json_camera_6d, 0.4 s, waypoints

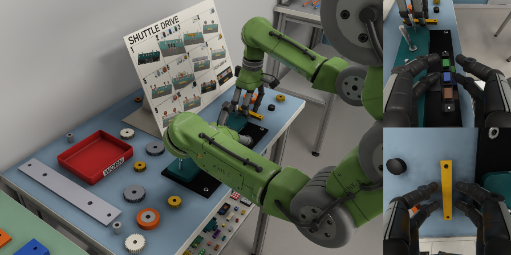R 173 -56 1152, -2 80 60, -62 46 -63, 26, tips 18 -21 146, 18 21 146, -18 21 146, -18 -21 146. L 118 36 956, 52 8 85, 77 38 -51, 24, tips 18 20 146, 18 -20 147, -18 -20 147, -18 20 147. Base. Camera 1530, 2 -80 -59
{"right": {"position": [0.173, -0.056, 1.152], "rotation": [0.786, 0.381, -0.487, -0.618, 0.463, -0.635], "gripper": 0.026, "thumb": [0.018, -0.021, 0.146], "index": [0.018, 0.021, 0.146], "middle": [-0.018, 0.021, 0.146], "ring": [-0.018, -0.021, 0.146]}, "left": {"position": [0.118, 0.036, 0.956], "rotation": [0.365, -0.921, -0.134, 0.774, 0.380, -0.507], "gripper": 0.024, "thumb": [0.018, 0.020, 0.146], "index": [0.018, -0.020, 0.147], "middle": [-0.018, -0.020, 0.147], "ring": [-0.018, 0.020, 0.147]}, "base": [0.000, 0.000, 0.000]}

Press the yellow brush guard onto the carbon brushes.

{"right": {"position": [0.173, -0.055, 1.153], "rotation": [0.785, 0.383, -0.487, -0.619, 0.464, -0.634], "gripper": 0.013, "thumb": [0.018, -0.013, 0.146], "index": [0.018, 0.016, 0.146], "middle": [-0.018, 0.014, 0.146], "ring": [-0.018, -0.012, 0.147]}, "left": {"position": [0.115, 0.018, 0.940], "rotation": [0.373, -0.919, -0.125, 0.771, 0.382, -0.509], "gripper": 0.024, "thumb": [0.018, 0.020, 0.147], "index": [0.018, -0.020, 0.147], "middle": [-0.018, -0.021, 0.147], "ring": [-0.018, 0.020, 0.147]}, "base": [0.000, 0.000, 0.000]}
